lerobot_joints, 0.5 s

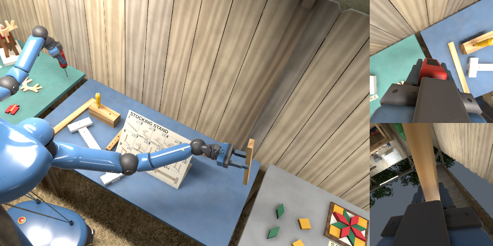R joints 67 61 55 -71 -33 -107, 291 -1016 502, -16 -97 20, 97 -11 22, 38. L joints -7 66 55 11 -101 -39, 781 83 309, 31 -23 -92, -76 -64 -9, 46. Torso joints 611. Base. Camera -459 -758 1544, 64 3 -77, 23 -96 15
{"right_j1.pos": 67.2, "right_j2.pos": 60.7, "right_j3.pos": 55.4, "right_j4.pos": -70.5, "right_j5.pos": -33.5, "right_j6.pos": -107.0, "right_grip.pos": 40, "left_j1.pos": -7.4, "left_j2.pos": 66.1, "left_j3.pos": 54.9, "left_j4.pos": 11.2, "left_j5.pos": -100.9, "left_j6.pos": -39.2, "left_grip.pos": 49, "t1.pos": 611.4, "forward.pos": 0.0, "left.pos": 0.0, "turn_left.pos": 0.0}

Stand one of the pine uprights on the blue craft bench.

{"right_j1.pos": 67.2, "right_j2.pos": 61.0, "right_j3.pos": 54.6, "right_j4.pos": -71.3, "right_j5.pos": -33.3, "right_j6.pos": -106.1, "right_grip.pos": 29, "left_j1.pos": -7.5, "left_j2.pos": 66.3, "left_j3.pos": 54.7, "left_j4.pos": 11.1, "left_j5.pos": -100.8, "left_j6.pos": -39.2, "left_grip.pos": 39, "t1.pos": 611.6, "forward.pos": -14.6, "left.pos": 33.3, "turn_left.pos": -2.1}
